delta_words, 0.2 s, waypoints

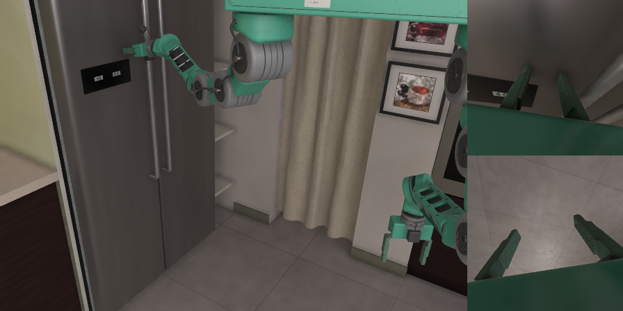R 530 813 969, 1 100 -1, 100 -1 -9, 104. L -424 341 1689, -79 17 59, 60 0 80, 48. Base. Camera 1683, 1 44 90, 100 -2 0

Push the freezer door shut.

R left 1 away 1 tipaway 0 L left 4 away 5 cw 1 open 1 B500500500
